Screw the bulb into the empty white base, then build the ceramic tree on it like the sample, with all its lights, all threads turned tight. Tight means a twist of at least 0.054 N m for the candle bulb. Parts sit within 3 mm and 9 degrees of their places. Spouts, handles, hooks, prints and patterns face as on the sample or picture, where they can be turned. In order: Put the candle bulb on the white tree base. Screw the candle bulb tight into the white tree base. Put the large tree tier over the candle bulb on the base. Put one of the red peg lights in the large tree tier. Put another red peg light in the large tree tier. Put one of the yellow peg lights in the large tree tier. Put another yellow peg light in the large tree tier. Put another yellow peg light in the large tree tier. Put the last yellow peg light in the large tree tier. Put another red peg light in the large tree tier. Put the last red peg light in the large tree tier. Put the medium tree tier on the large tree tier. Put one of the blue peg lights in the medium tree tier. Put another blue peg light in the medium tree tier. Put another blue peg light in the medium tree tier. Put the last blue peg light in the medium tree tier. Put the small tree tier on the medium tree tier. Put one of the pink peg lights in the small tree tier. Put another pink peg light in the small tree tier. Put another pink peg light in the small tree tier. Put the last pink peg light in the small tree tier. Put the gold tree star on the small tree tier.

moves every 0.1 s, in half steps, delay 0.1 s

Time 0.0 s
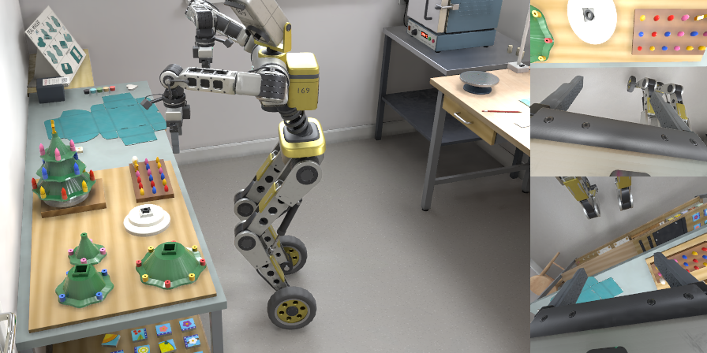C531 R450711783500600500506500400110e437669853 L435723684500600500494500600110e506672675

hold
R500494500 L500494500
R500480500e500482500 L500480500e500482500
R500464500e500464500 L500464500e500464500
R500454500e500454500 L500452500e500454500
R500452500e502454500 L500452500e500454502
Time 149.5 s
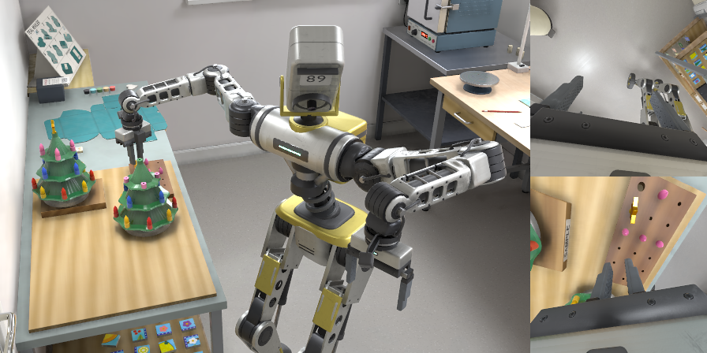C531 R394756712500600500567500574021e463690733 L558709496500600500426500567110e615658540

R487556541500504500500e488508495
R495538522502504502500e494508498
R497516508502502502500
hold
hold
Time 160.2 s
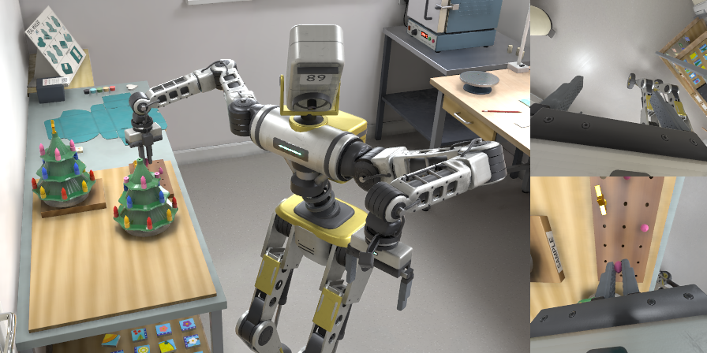C531 R403754708500600500585500553012e469686735 L558709496500600500426500567110e615658539

R508444418
R507444420
R505444420
R508446418e451508481
R508446418500502500500
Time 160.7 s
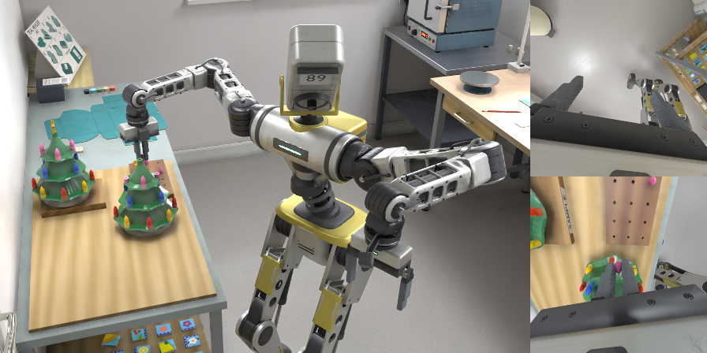C531 R405739686500600500585500553012e461685732 L558709496500600500426500567110e615658539

R507450422
R504472438
R503492458
R501500478
hold
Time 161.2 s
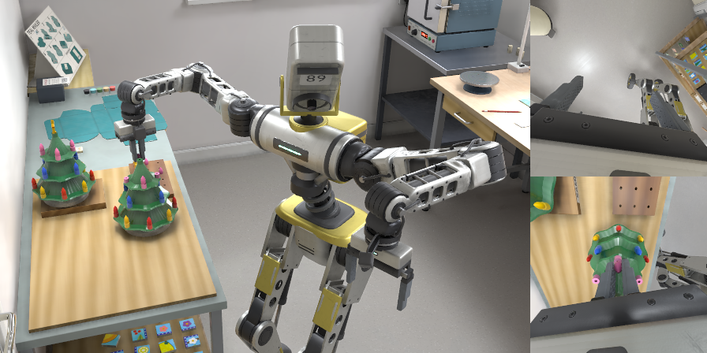C531 R407729668500600501585500552012e448686726 L558709496500600500426500567110e615658539

hold
hold
hold
R500510500
R500520500
R500522500
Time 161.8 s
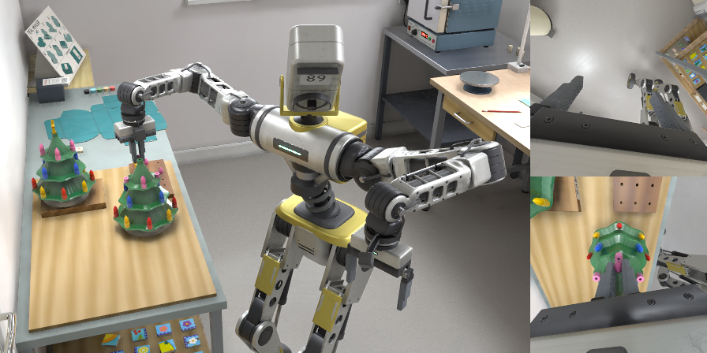C531 R407730667500600500585500552012e447686726 L558709496500600500426500567110e615658539

R500518500
hold
R500502500
hold
hold
R500506500
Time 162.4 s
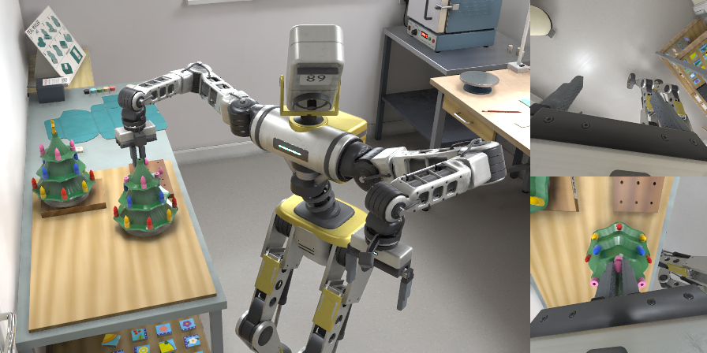C531 R407733667500600500585500552012e448686726 L558709496500600500426500567110e615658539

R500510500500500500510
R500508500500500500509
R500502500
hold
R500494500
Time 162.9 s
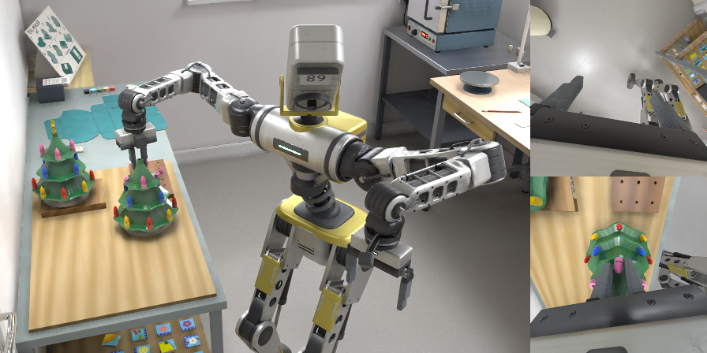C531 R407735667500600500585500552021e448686726 L558709496500600500426500567110e615658539

R500472500
R502452506500498500500
R504454534500490500500e521504513
R504472566500482500500e546504527
R506512583500480500500e566504535
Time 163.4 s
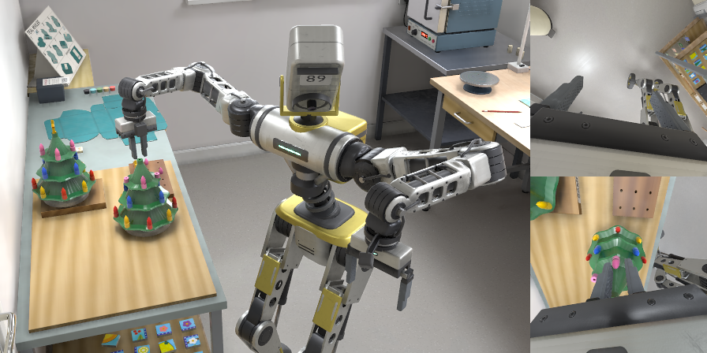C531 R407726672500600500582500557021e450686727 L558709496500600500426500567110e615658539

R506548585500478500500e572504533
R506564585500478500500
R506566585500478500500
R506568585500478500500
R506566583500478500500
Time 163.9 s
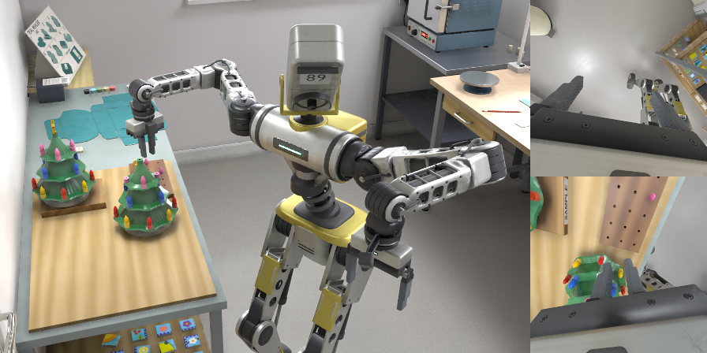C531 R409740696500600500569500572021e468687735 L558709496500600500426500567110e615657539

R506566583502478500500e541510509
R506566585502478500500e534514506
R506568583500478500500e530516506
R505566578500480502500
R504558562500484502500
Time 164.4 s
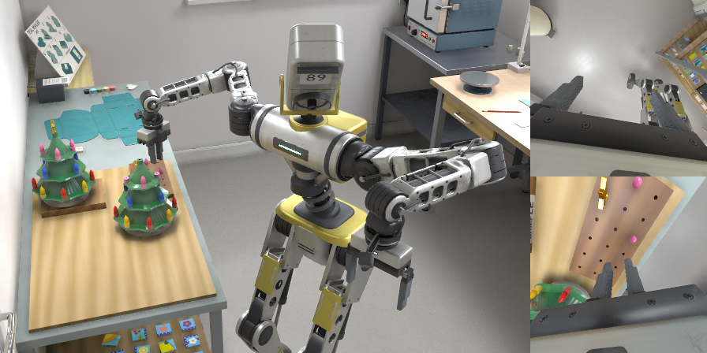C531 R411759718500600499553500585021e478689737 L558708496500600500426500567110e615657539

R503546542502490500500
R503526520502494500500
hold
R500500500
hold
R500504500
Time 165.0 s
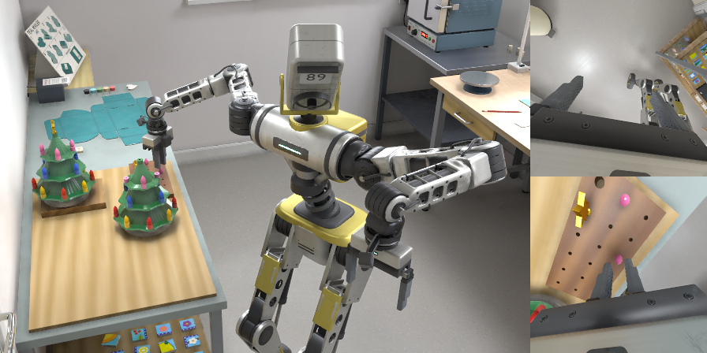C531 R411767726500600500547500588021e480691737 L558709496500600500426500567110e616657539

R500522500
R500538500e494514500
R498534500e494516498
R500518500
R500508498
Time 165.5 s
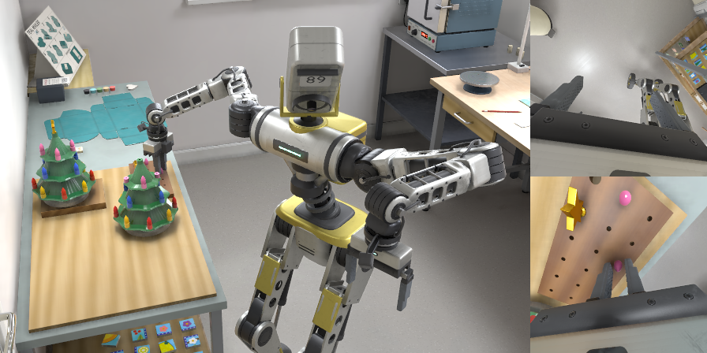C531 R411773726500600500547500588021e478694737 L558709496500600500426500567110e615658539

hold
hold
R500498502500500500479
hold
R500500500
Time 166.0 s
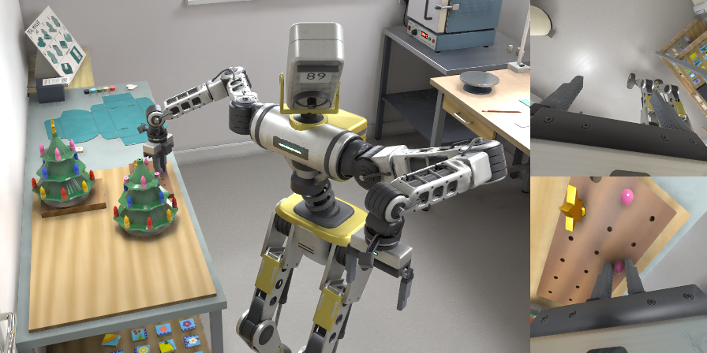C531 R411774726500600500547500588013e478694737 L558709496500600500426500567110e616657539

hold
R500496500
R500474498
R500448496
R497428480500496500500e508482503
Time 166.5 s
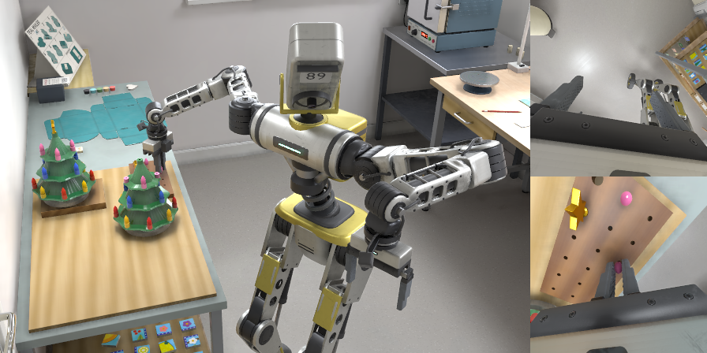C531 R411770726500600500547500588012e479693737 L558708496500600500426500567110e616657539

R493418459500490500500e500482500 Le498504502
R490420437500486498500e486482499 Le498502500
R487430423500484498500e472486496
R486440417500482500500
R486444413498480500500
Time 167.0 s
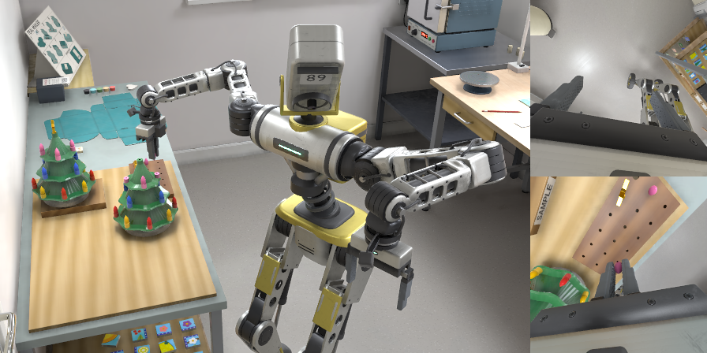C531 R409750711500600501537499593012e477688737 L558708496500600500426500567110e615657539

R486446411498480500500
R484446411500480500500e441498484
R484446413500480500500e435502480
R484446413498480500500e430504473
R486446413498480500500e426504467
